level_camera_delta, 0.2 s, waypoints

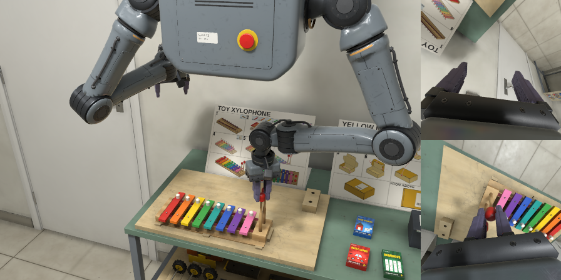R 140 755 1078, 0 100 0, -97 0 -23, 23. L -159 550 1474, -11 88 46, -97 0 -23, 94. Base. Camera 944, -1 46 89, 100 3 0

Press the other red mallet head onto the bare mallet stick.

R500499500500501500478 L500500500 B500500500
